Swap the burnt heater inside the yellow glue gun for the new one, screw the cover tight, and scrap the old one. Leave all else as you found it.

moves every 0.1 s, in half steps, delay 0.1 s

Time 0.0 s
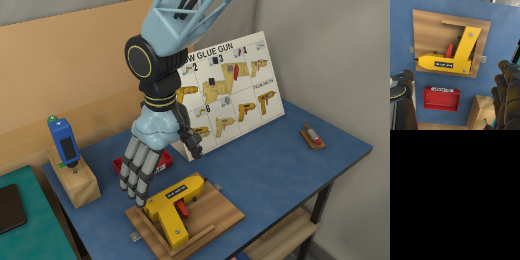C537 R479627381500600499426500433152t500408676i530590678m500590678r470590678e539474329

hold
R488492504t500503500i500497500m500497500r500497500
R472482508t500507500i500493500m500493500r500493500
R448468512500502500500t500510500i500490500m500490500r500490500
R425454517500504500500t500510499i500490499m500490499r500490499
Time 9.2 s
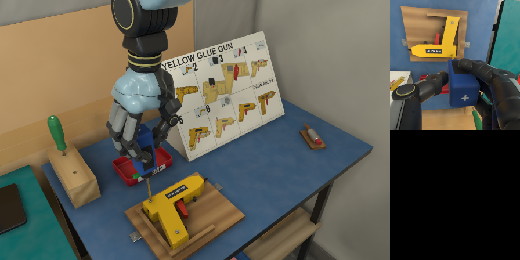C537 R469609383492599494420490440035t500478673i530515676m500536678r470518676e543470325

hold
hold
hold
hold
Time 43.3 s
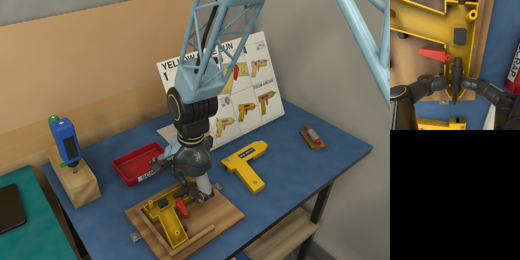C537 R491657394496600505439493579019t500477657i530625657m500520660r470624657e523488339

Rt500503501m500500499
Rt500503501
Rt500503501
Rt500503501
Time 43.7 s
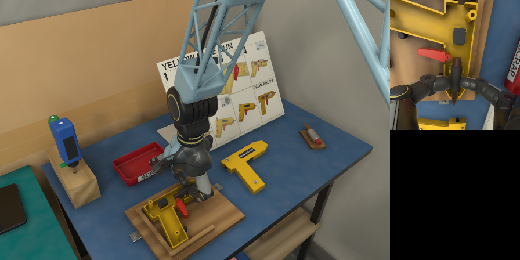C537 R491657394496600505439493579015t500480657i530625657m500519660r470625657e523488339

hold
Rt500502501
Rt500499501
Rt500499500i500499501m500497499r500499501
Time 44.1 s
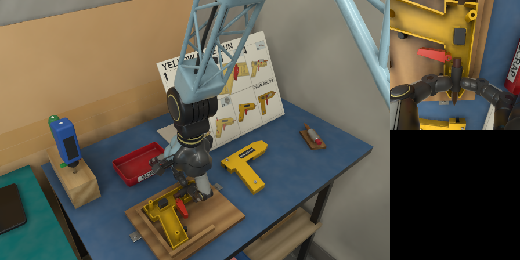C537 R491657394496600506439493579012t500483657i530625657m500519660r470625657e523488339

Rt500501499i500494505m500493497r500494505
Rt500503499i500493506m500491496r500493506
Ri500492506r500492506
Ri500492506m500491496r500492506
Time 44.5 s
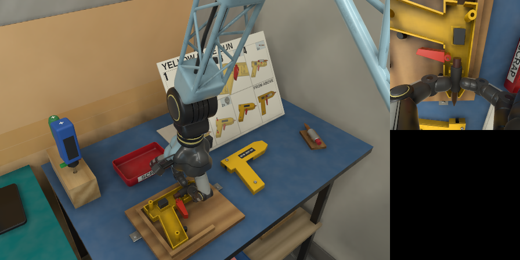C537 R490657394496600506439493579012t500483656i530619661m500518659r470619661e523489339

Rt500504499i500492506r500492506
Ri500492505r500492505
Ri500492505r500492505
R500498500i500492505r500492505
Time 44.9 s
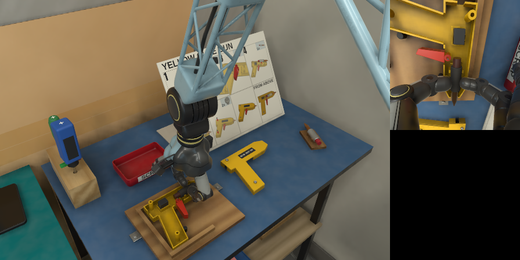C537 R490657394496600506439493579012t500483656i530609668m500518659r470609668e523488339

R500490500i500492505r500492505
R502484499t500505498i500492504m500491496r500492504
R501478497t500506497i500493504r500492504
R500478500i500494503r500494503
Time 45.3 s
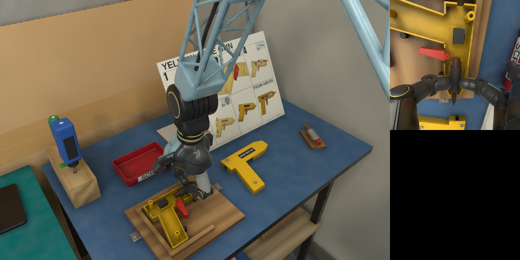C537 R491655394496600506439493579012t500482657i530600674m500517659r470599674e523487338

R498478501
R496472505498500501500
R489460508
R469460523496502505500
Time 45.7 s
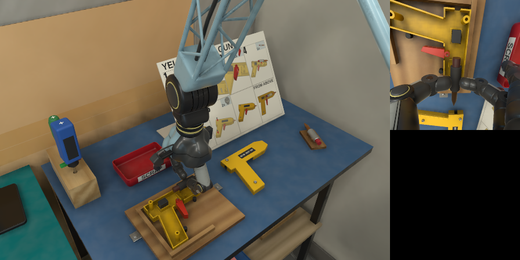C537 R490649395495600505439493579012t500482657i530595676m500518660r470595676e525484336

R443472542492502506500
R427486559490502507500
R419490561491502509500
R420490559492502511500
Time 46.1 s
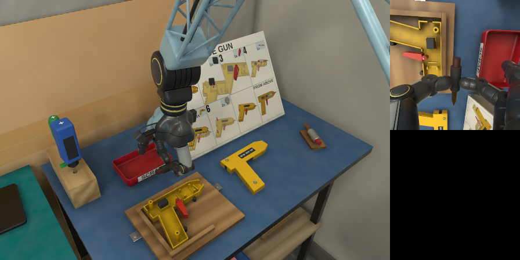C537 R477644404491600500440495580012t500482657i530595676m500518660r470595676e525487339

R421492560492500511500
R424500561491500509500
R426508556494502510500
R447522540496502509500
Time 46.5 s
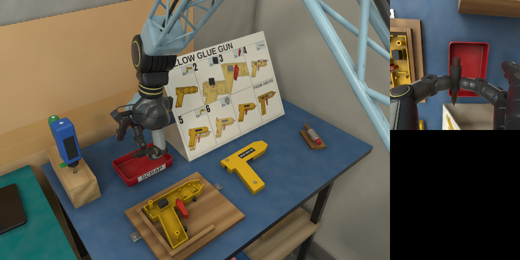C537 R460643417484599493441496581012t500482657i530595676m500518660r470595676e522498348

R474536519
R492532506
R497514499
hold
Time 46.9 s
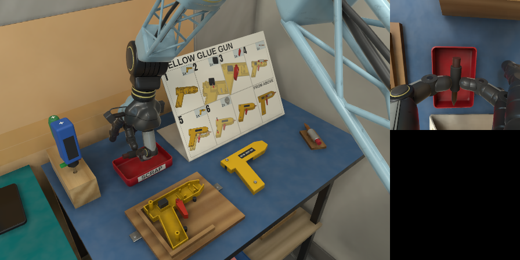C537 R454649422482598492442496581012t500482657i530595676m500518660r470595676e520508354

hold
R500502500
R500512500500498500500
R500522500500494500500
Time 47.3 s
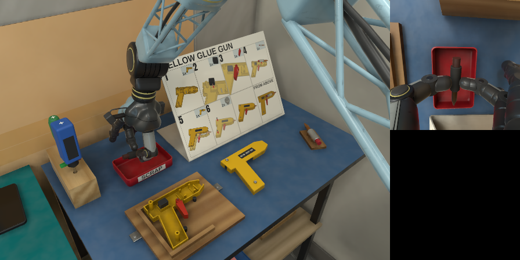C537 R454649421481598492442495581012t500482657i530595676m500518660r470595676e520507354

R500528500
R500526500501498502500
R501524497501498502500
R502524499t500505498m500494498
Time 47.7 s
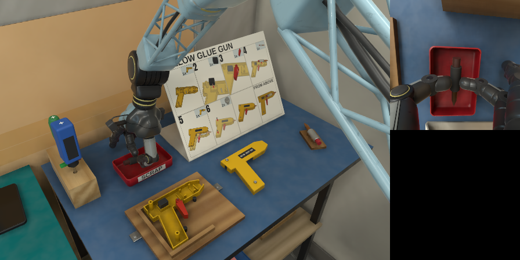C537 R454655421481598492439495579012t500482657i530595676m500518660r470595676e519511356

R500514500t500502499m500498499
R500504500t500499500m500500499
Rm500501499
Rt500498500m500501500
